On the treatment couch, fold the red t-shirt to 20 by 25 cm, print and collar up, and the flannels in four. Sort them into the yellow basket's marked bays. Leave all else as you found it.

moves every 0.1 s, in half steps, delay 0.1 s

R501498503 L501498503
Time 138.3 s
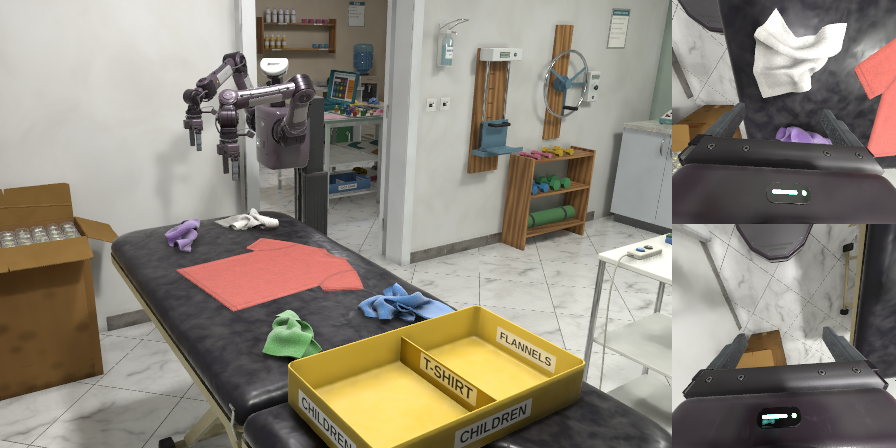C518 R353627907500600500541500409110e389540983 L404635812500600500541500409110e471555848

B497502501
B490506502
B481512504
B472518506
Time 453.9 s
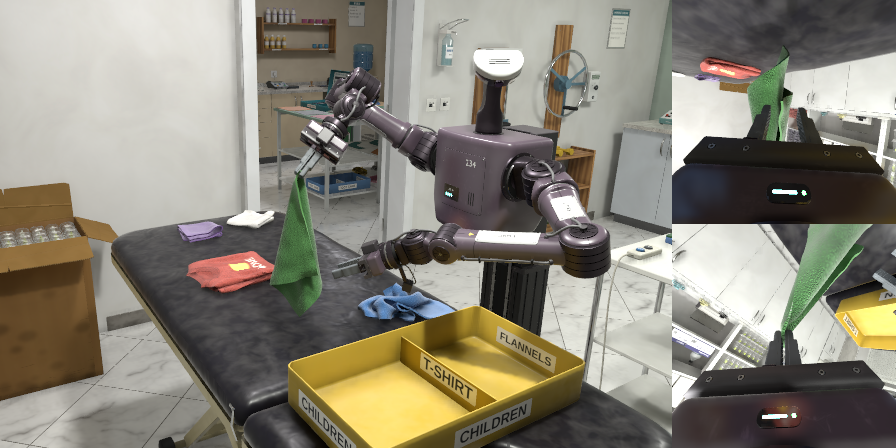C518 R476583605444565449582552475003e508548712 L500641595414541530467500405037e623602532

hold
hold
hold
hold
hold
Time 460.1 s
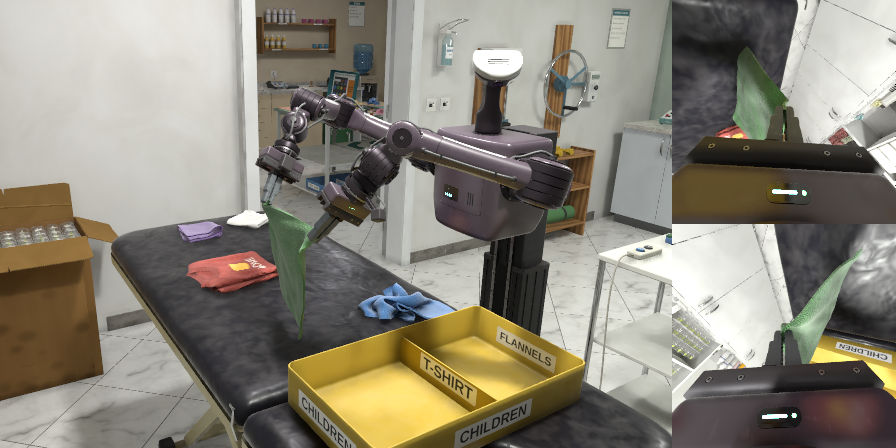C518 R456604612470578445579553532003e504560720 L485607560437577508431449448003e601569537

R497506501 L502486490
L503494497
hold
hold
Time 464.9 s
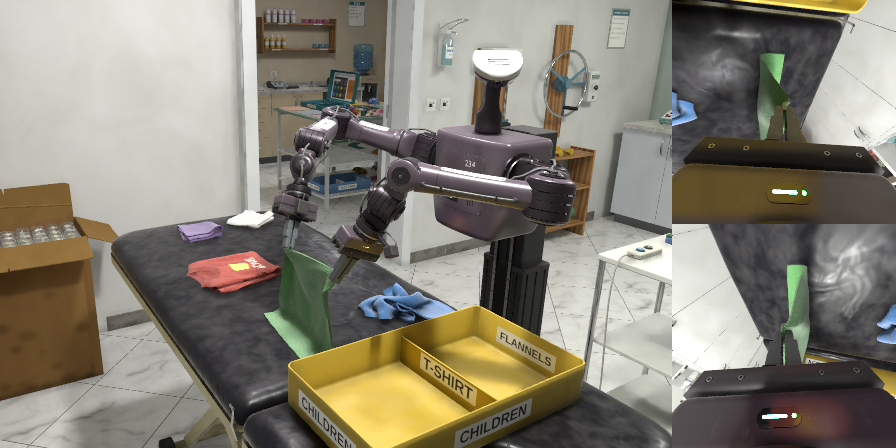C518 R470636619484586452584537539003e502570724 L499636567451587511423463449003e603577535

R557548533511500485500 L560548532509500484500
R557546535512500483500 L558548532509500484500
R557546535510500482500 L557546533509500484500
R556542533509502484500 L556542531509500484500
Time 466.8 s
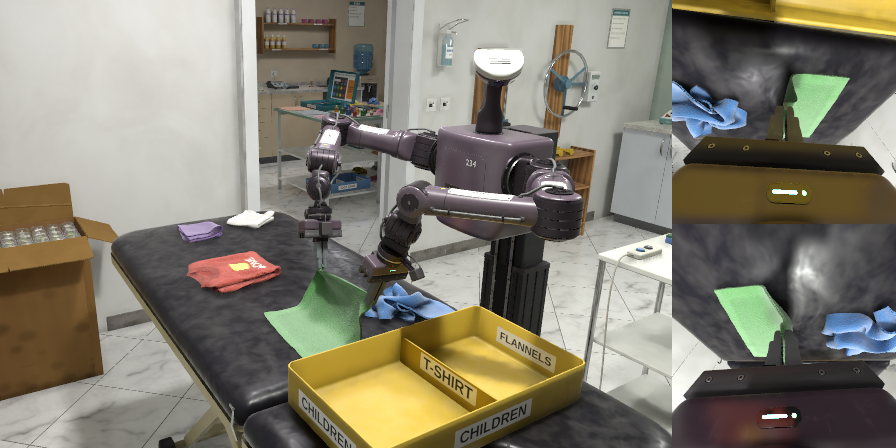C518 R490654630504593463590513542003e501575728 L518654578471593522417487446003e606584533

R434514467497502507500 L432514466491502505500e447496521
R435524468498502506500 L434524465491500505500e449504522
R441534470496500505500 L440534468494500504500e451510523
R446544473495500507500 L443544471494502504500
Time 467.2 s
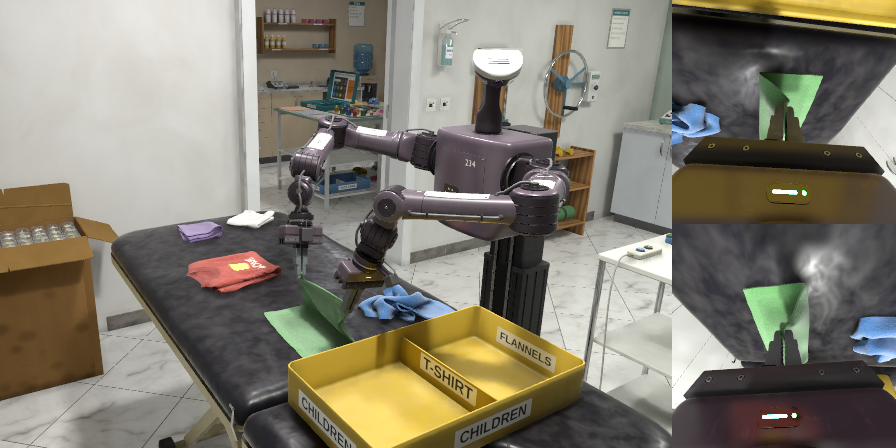C518 R475657623499592461590518541003e499576719 L503657570469594517417482448003e596583537

R448552473497502507500 L446552473494502504500
R451556477498502506500e492524449 L452556475492502503500
R459554480498500506500 L459556478494500504500
R466550483 L466552483496500505500
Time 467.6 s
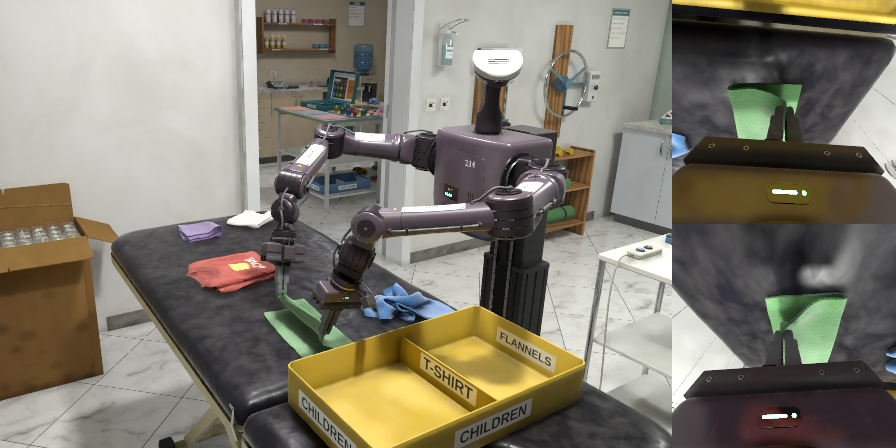C518 R463668617496591459589522540003e497581710 L491668564468594513416478450003e586587543

R481544489498502504500 L481544489497500503500
R493534495 L492534494
R500518500 L498516499
L504504502
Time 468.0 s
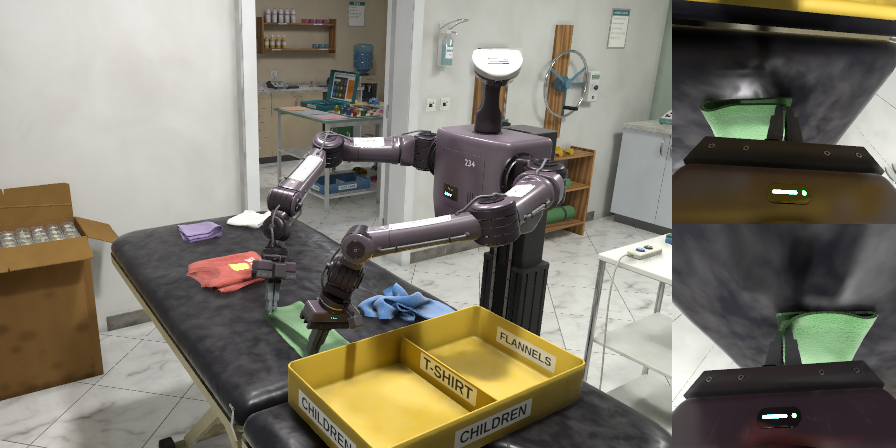C518 R458678614494591458589524539003e496587705 L485678561466593511417476450003e581592546

hold
hold
R502500501500500500519 L503500499500500500519
hold
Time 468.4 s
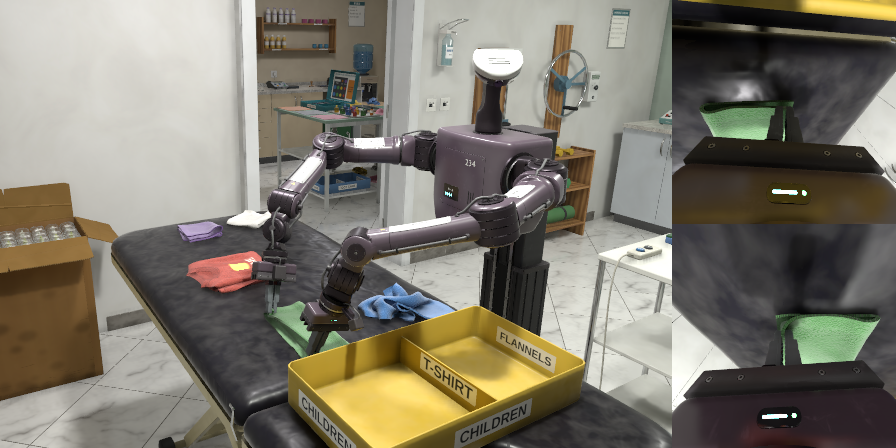C518 R458679614494590458589524539003e496587705 L485679561466593511417475450003e581592546

hold
hold
R502498501
hold
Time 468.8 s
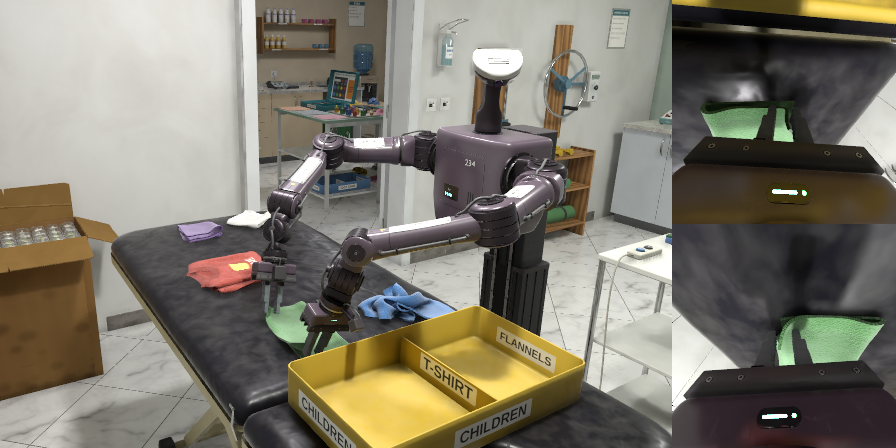C518 R457679614494590458589524539022e496587705 L485679561466593511417475450022e581593546

hold
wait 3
R499476508500500500503 L505480498
R496456515500500500507 L509460495500502500503
R496448515 L512446492
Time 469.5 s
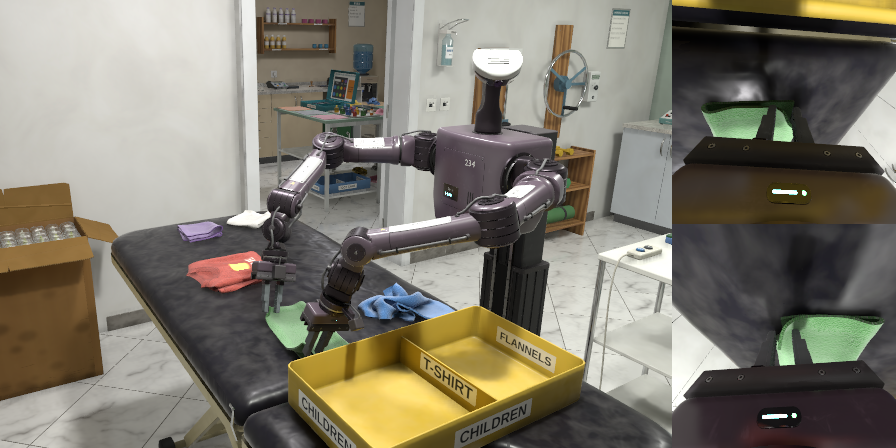C518 R457677614494591458589524539022e496586706 L486678561466593511417476450022e581592546

R499454513500502500510 L517444490500500500504
R503466503498506499500 L518448488502496501500
R507478494499510497503 L520456489504494502505
R512484488499516497500 L524462491504494500500
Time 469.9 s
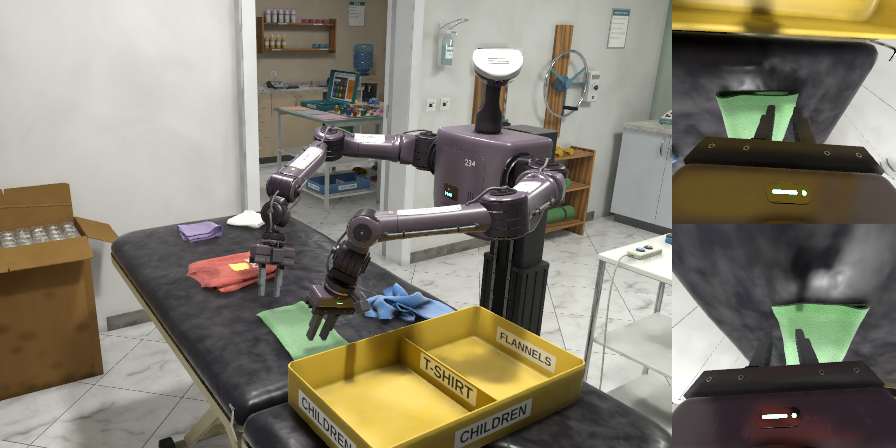C518 R456668617493590457590524537032e497582710 L488666559465593511417475450026e586587543

R514486487499522497503e499494491 L525464491506492501500e523484488
R519488486498528495500 L527466494508490501500
R521488483498530495500 L528468495508488501500
R521490483497532497500 L528470495508486501500
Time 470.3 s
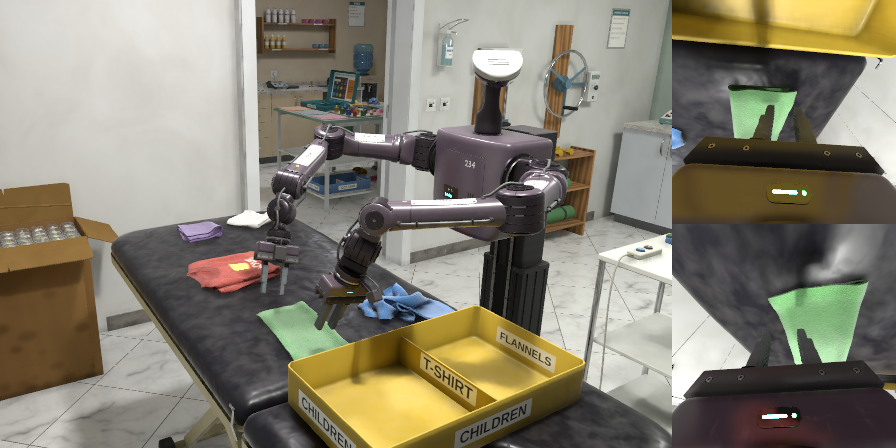C518 R459665614489590458595522522037e497581709 L493658557464592513421477444027e592584539

R521492481495534496503 L528474495508486501503
R523492482496536494500 L528474495510486502500
R523494482496534494500 L528474495510488502500
R521496483498532495500 L528476495510488502500
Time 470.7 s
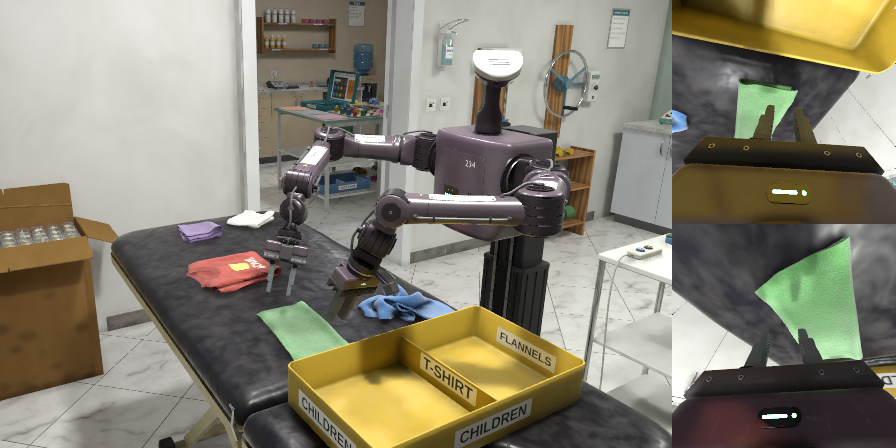C518 R463663609482590459598518496040e497583708 L499652555461591515428480434030e600583535

R520498485498532495503 L528478495508488501500
R518498484497530497500 L527480494508488501500
R519500486497528497500e499500471 L524478495508490501500
R518498488497526497500 L526480496508490501500
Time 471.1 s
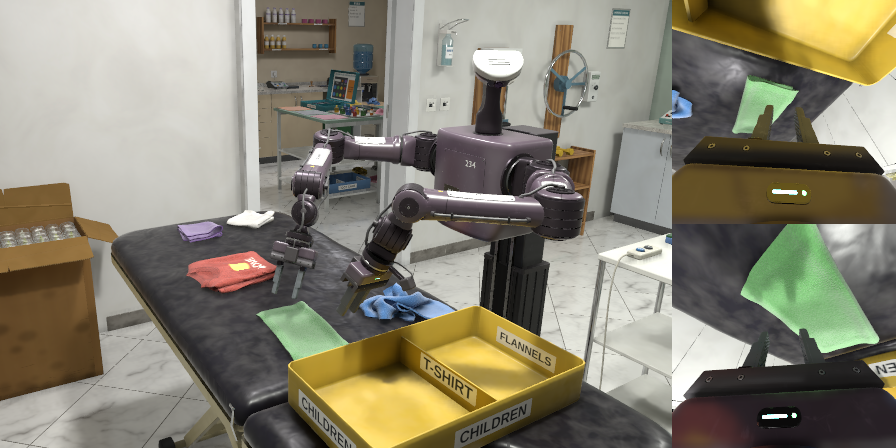C518 R467663605475590463595514472043e497584703 L505648554458589518434484426030e608583533

R518498488497526497500 L526480496506490502500
R518502488498526495500 L527482494506490501500
R516500487498526495504 L525480493508490501500
R516502489497526497500 L525482493508490501500
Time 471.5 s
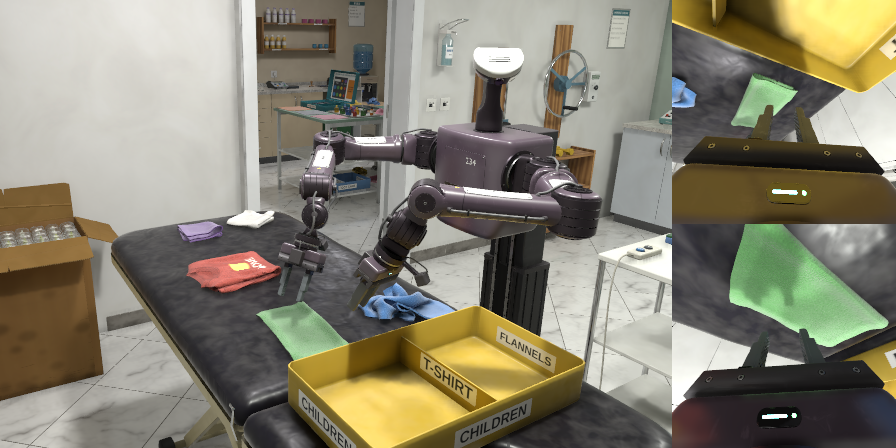C518 R471663602471590467588511453043e497585698 L510643552456588519441487421030e615582531

R516502487497526497500 L524482495506490501500
R518502488497526497500 L526482496506488501500
R518502488497526497500 L526484496507490503500
R517504490497526497500 L524486495507490503500
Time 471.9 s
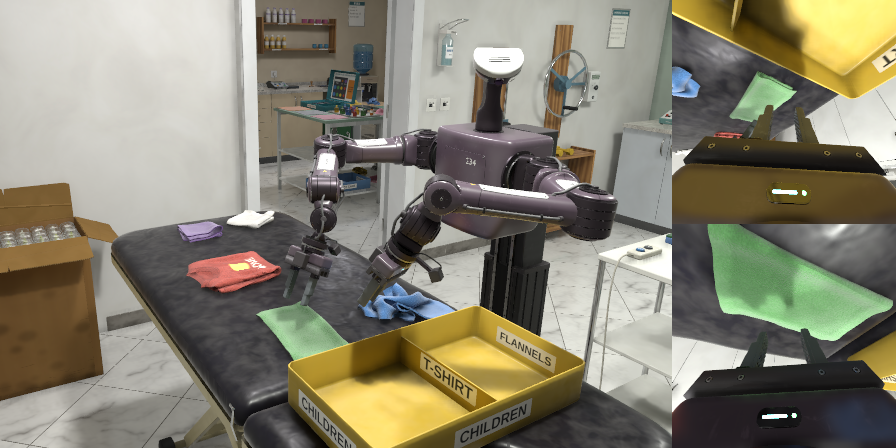C518 R475664599467590471576507436047e497586692 L516640550453586520448491415030e622583530

R517506490497526497500e504504465 L524486495506490501503
R518506488498526495500 L526486496506490501500
R516506489498526495503 L524486495508490501500
R516506489497524497500 L522488494508490501500
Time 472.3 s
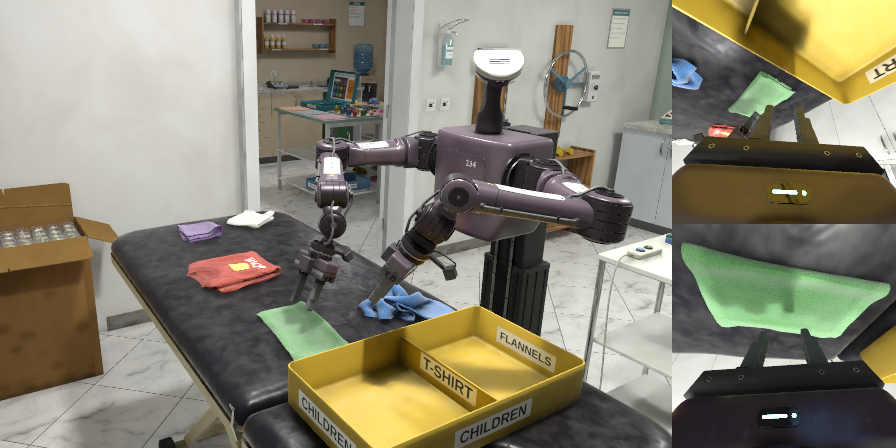C518 R478665596465591476562503422047e499588685 L521637548451584521455495411030e630584530

R515508491497522497500 L521492496506492501500
R511506494497518497500 L516494498504494502500
R510504498498512499500 L511496500502494501500
R506502501500506500500 L506496502
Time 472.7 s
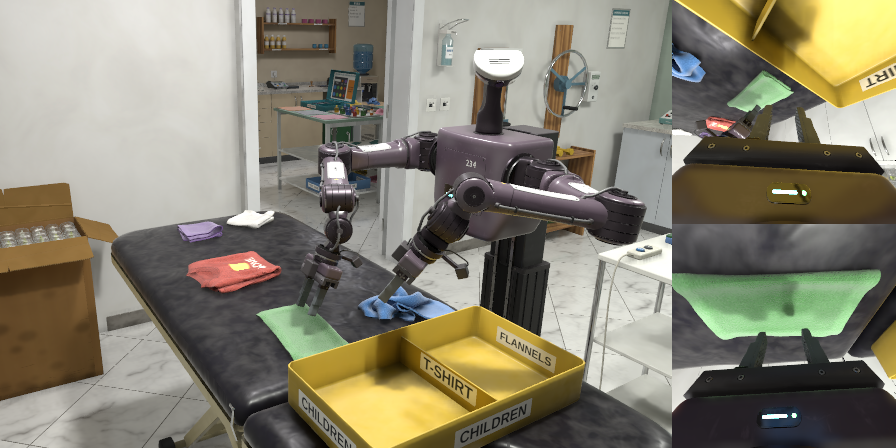C518 R481667593464591480548500412050e500590679 L525635547448583522460499408033e636585531

hold
L501498503
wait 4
R500498504
R498498504 L500498504
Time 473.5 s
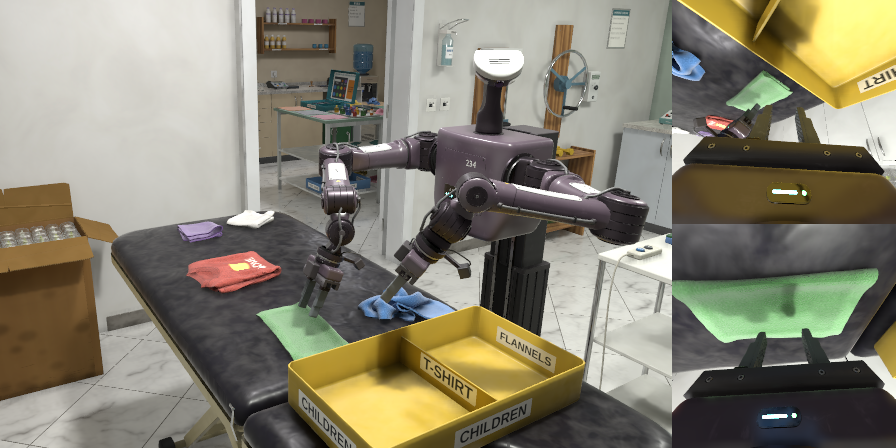C518 R482668593464591481546500411050e501590678 L526635547448583521462500408033e636585531

R498498504
hold
hold
hold
R499514502500502500500
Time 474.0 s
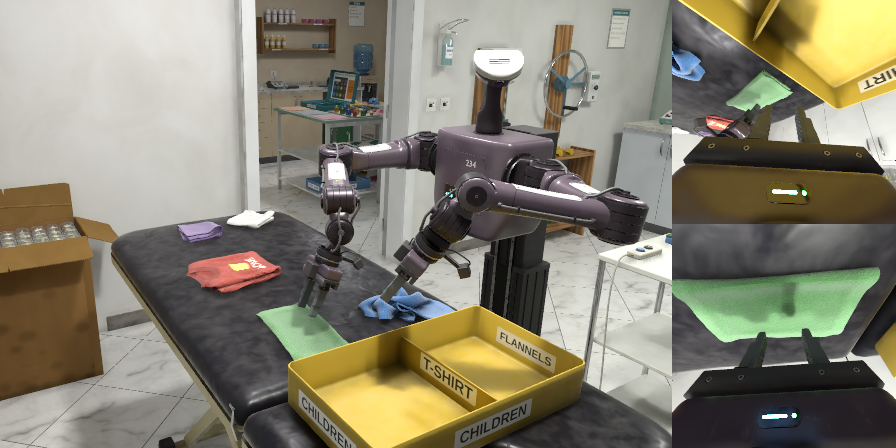C518 R482667593464591481546500411050e501590678 L526635547448583521462500408033e636585531

R496530500
R495536502 L501498503
R495536502498502499500
R496536500
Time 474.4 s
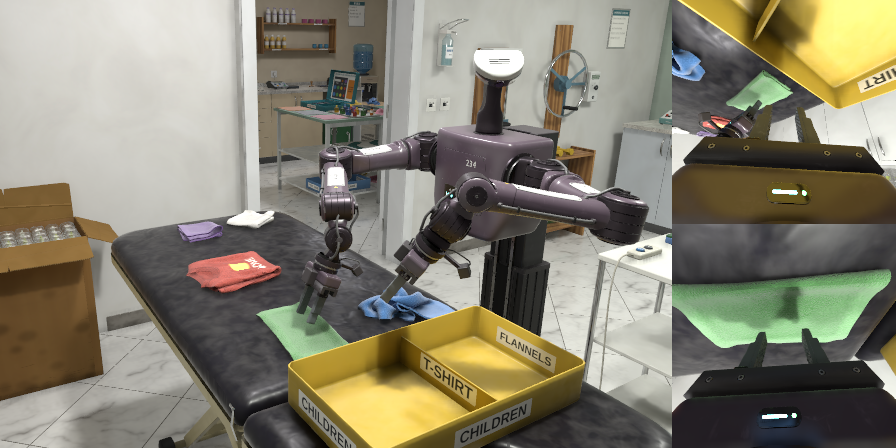C518 R481673593464591482545500411050e501593677 L526635547448583521462500408033e636585531

R496532500500502500500
R498520504e505504489
R501504503
hold
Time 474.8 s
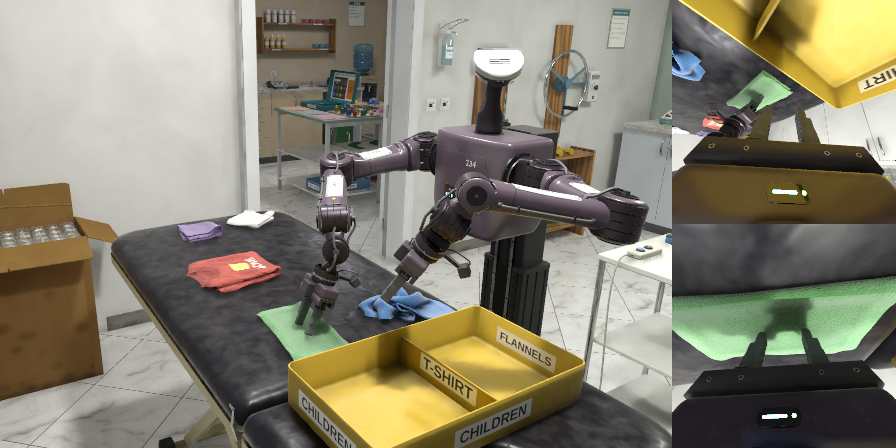C518 R480680592464592483544500410050e502596676 L526635547448583521462500408033e636585531

R501498503
hold
R501502503
R501504503
R501504503
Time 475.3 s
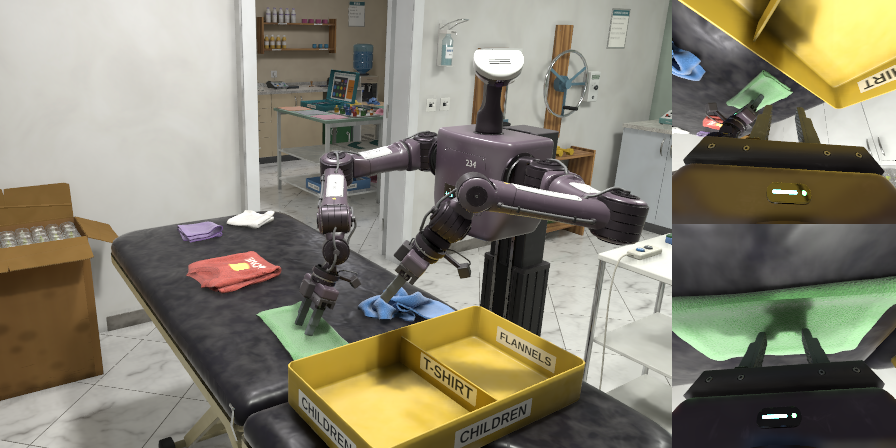C518 R480680592464591482544500410050e502596676 L526635547448583521462500408033e636585531

R501506503
R501506503
R501506503
hold
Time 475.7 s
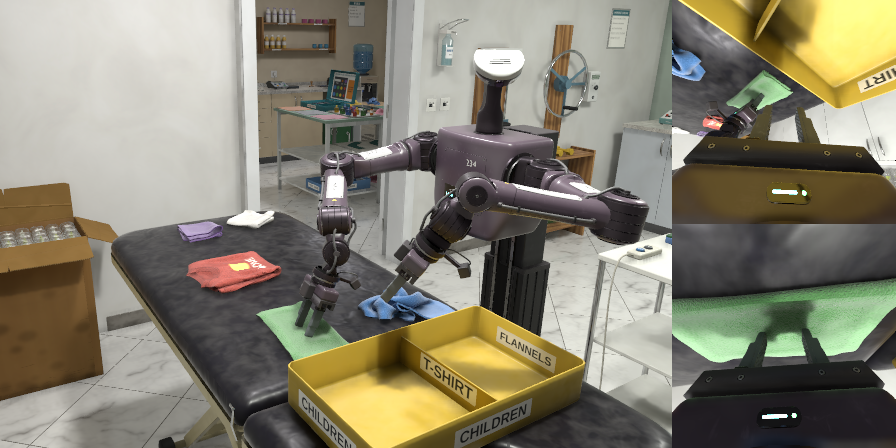C518 R480681592463591482544500410050e502596676 L526635547448583521462500408033e636585531

hold
hold
R501504503500500500493
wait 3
R500506504
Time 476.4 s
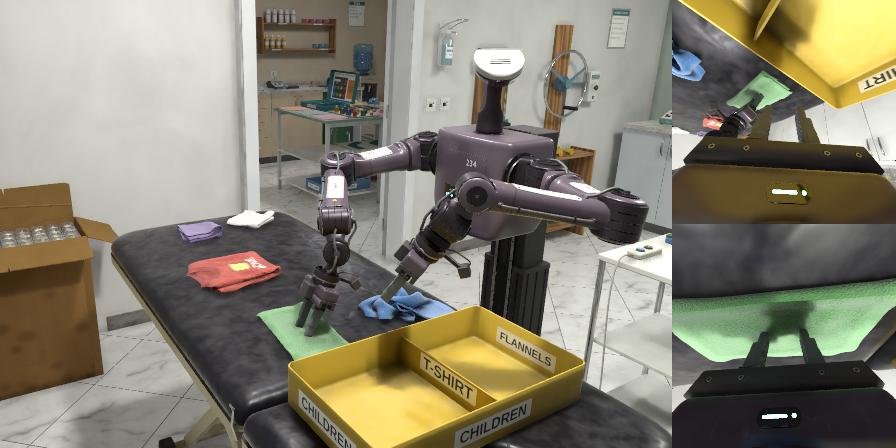C518 R480681592463591482544500410043e502596676 L526635547448583521462500408033e636585531

hold
R500504504500500500493
hold
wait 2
R501506503498500499492
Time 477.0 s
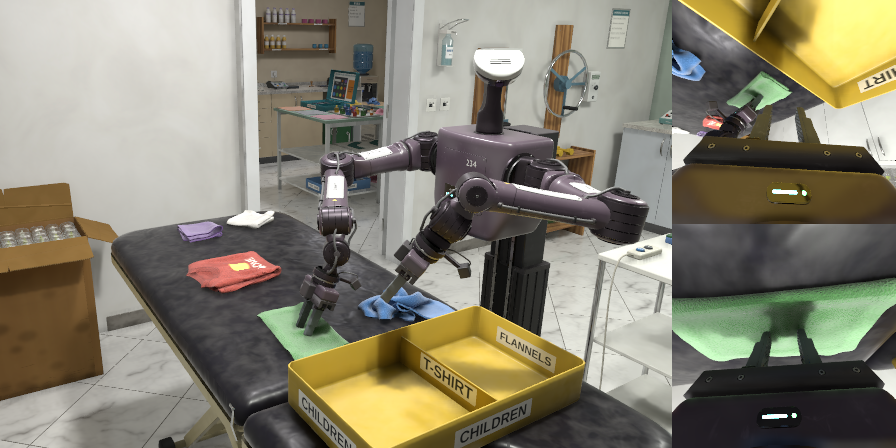C518 R480681592463591482544500410037e502596676 L526635547448583521462500408033e636585531

hold
R500504504501500498500
hold
R501506503500500500493 L501498503
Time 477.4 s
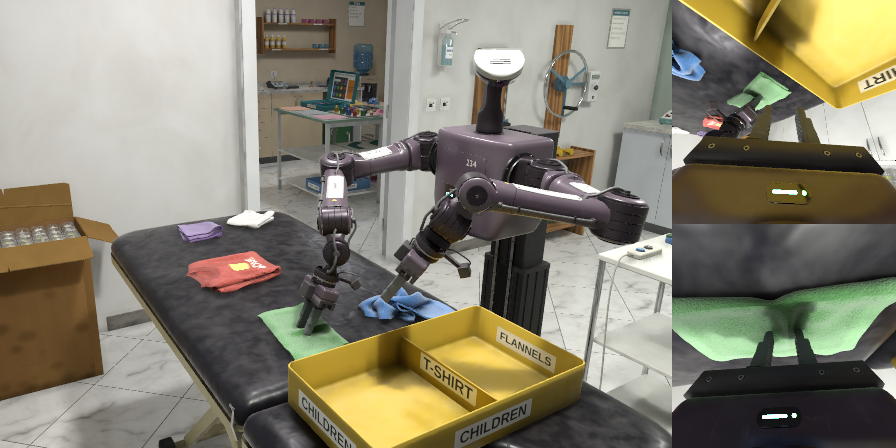C518 R479681592463591482544500410030e502596676 L526635547448583521462500408033e636585531

hold
R502506505500500500497
hold
R500504504501500498494
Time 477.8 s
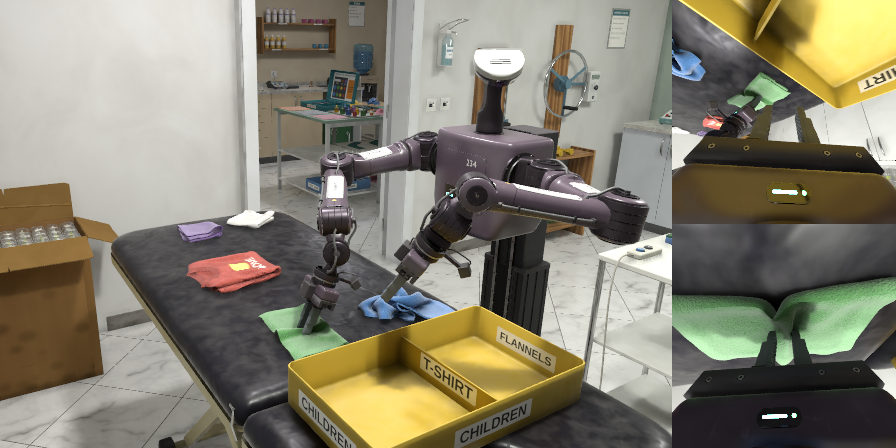C518 R479681592463591482544500410021e502596676 L526635547448583521462500408033e636585531

hold
hold
hold
R502506505500500500492
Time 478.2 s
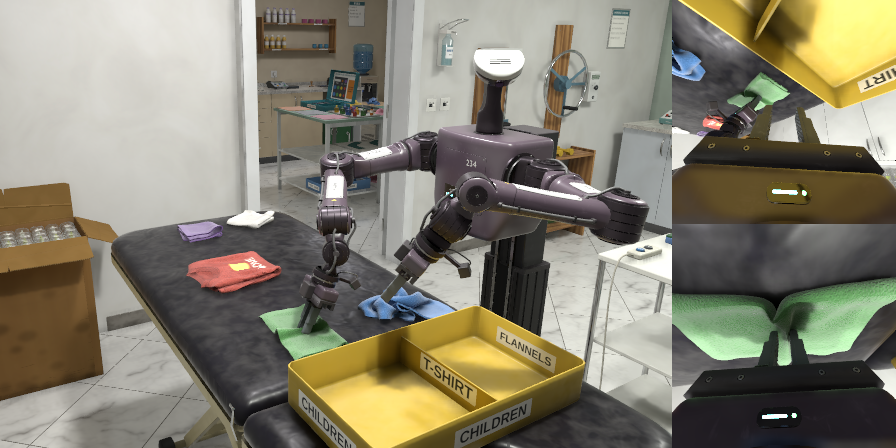C518 R479681592464591482544500410016e502596676 L526635547448583521462500408033e636585531

R502504505500500500492
hold
R500506504
hold
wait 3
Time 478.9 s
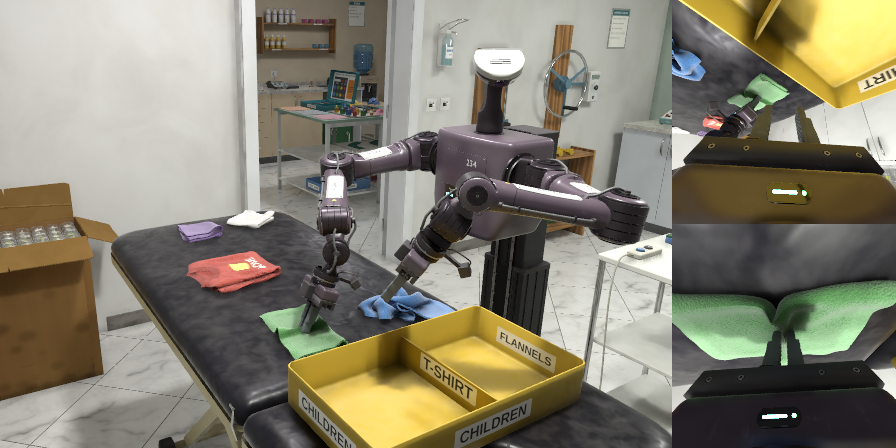C518 R479681592463591481544500410008e502596677 L526635547448583521462500408033e636585531

hold
hold
R502504505
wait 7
R500506504
hold
hold
hold
hold
R502504505
hold
hold
hold
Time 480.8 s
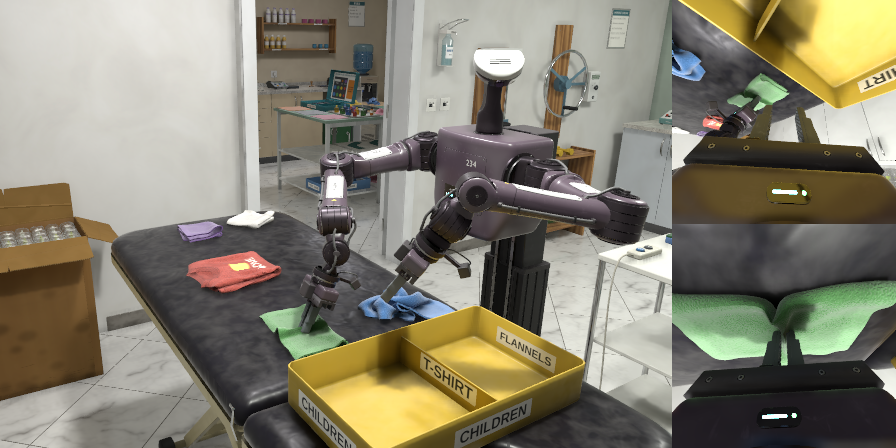C518 R479681592463591481544500410007e502596677 L526635547448583521462500408033e636585531

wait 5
R501506503
hold
hold
R500504504
hold
hold
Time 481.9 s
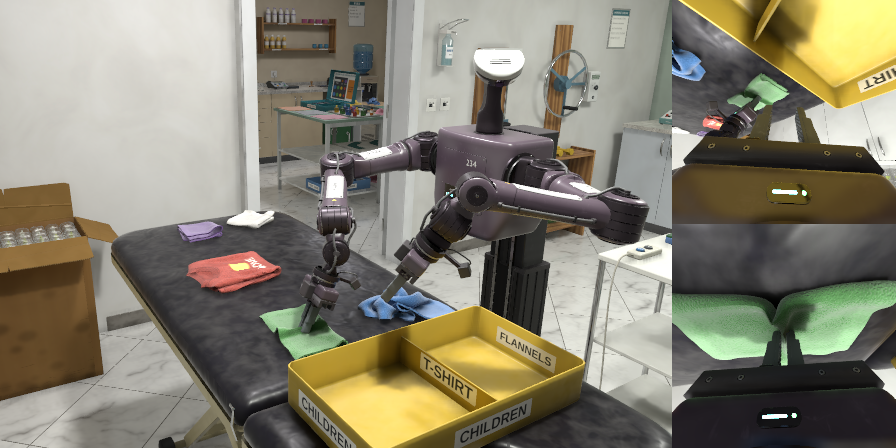C518 R479681592463591482544500410007e502596676 L526635547448583521462500408033e636585531

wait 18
R503490503
R503476503
R502460501
R503448499
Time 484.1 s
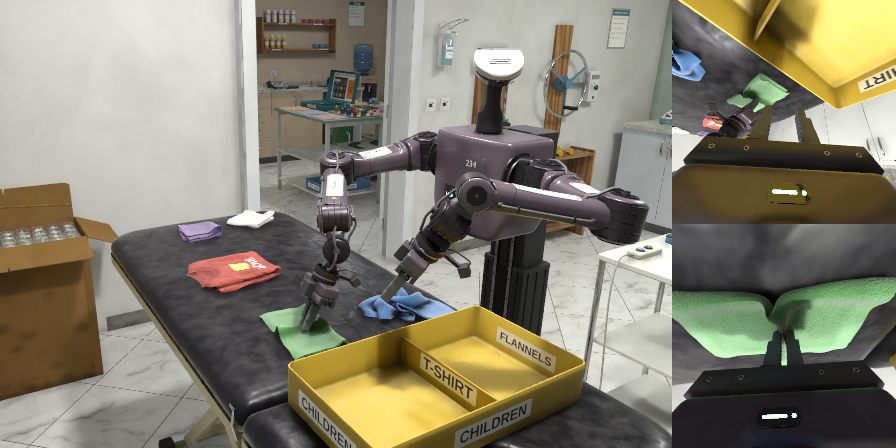C518 R480679592464591482544500410006e502595677 L526635547448583521462500408033e636585531

R505446498
R505448498496502498500
R508448497489500495500
R509450495482500492500
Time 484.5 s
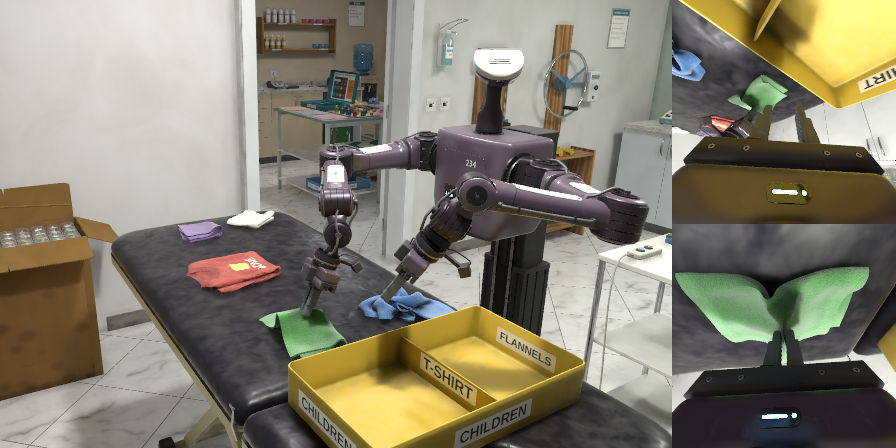C518 R480667591464591481544498410006e501591677 L526635547448583521462500408033e636585531

R511452494475500487500e485492546
R514456493471500486500 Le496498498
R515458491469500487500
R515464491471500487500
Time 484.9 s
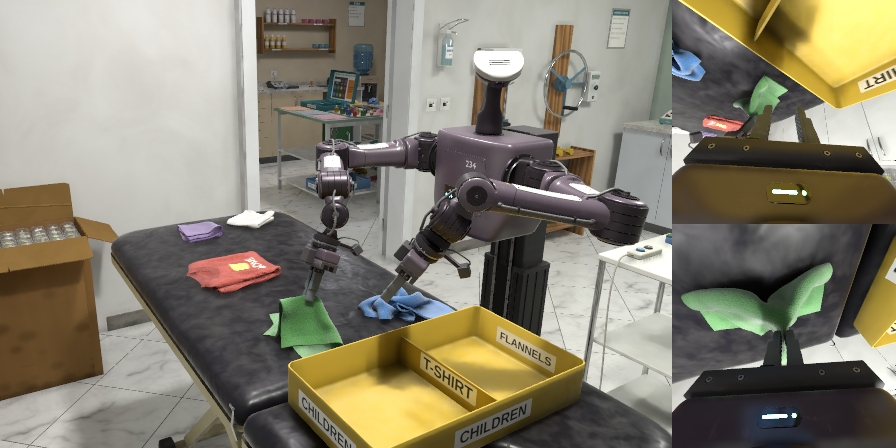C518 R483657589472589465543479412006e498589687 L526635547448583521462500408033e636585531

R514470488472500488495
R515472485474500489500
R518476484475500487500
R519476482474500489500
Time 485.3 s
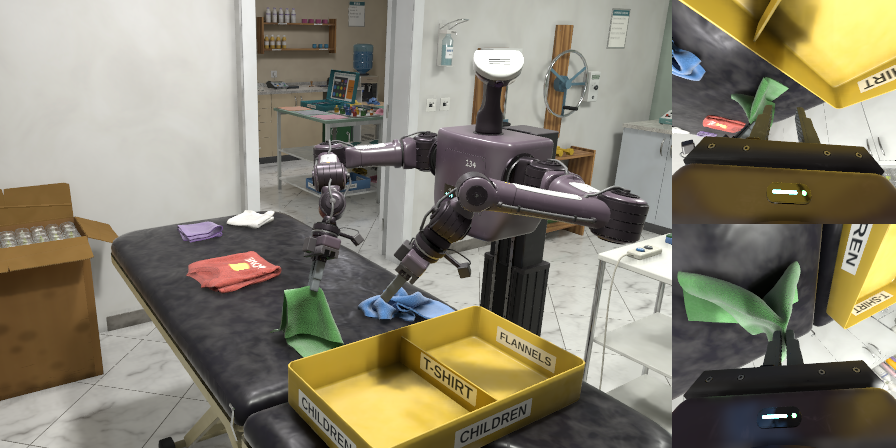C518 R486650586479582447540458419005e497592698 L526635547448583521462500408033e637584531

R519478482474500489500
R518480479474498489500
R516484478474498489500
R513492480476500490500
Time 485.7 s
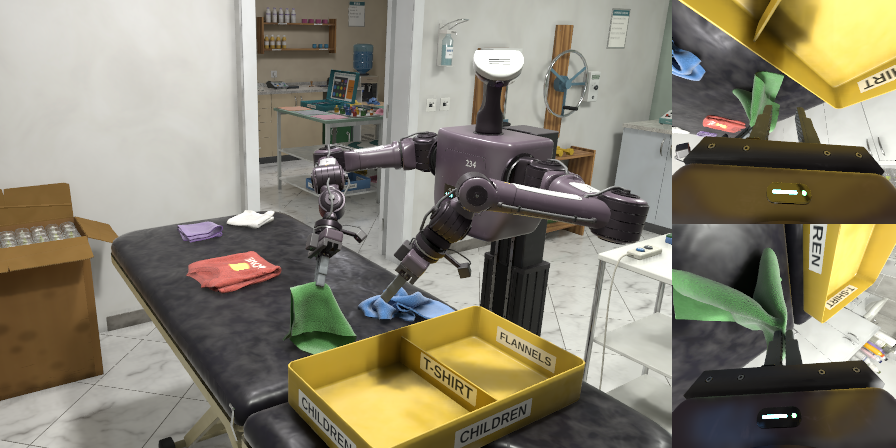C518 R490645581486572432535440429004e497597704 L526635547448583521462500408033e637584531

R509496480476500490500
R503500482478498491500e505522509
R499502487484500491500
R499502491488500493500
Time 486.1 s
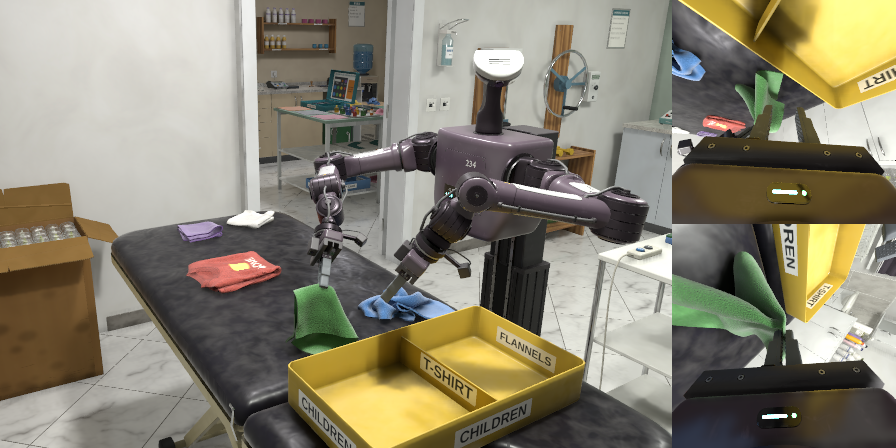C518 R491645576492561421531426440004e498603707 L526635547448583521462500408033e637584531

hold
hold
R501498503497500501500
hold
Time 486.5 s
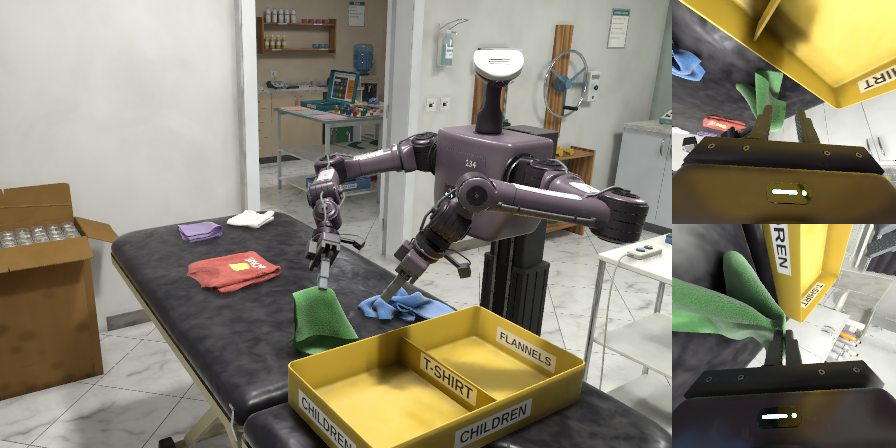C518 R491645575494557418528422444004e499605708 L526635547448583521462500408033e637584531

hold
hold
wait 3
R509500510507498505500 L492504509497506497500
R518502519513496510500 L482512516496510494497
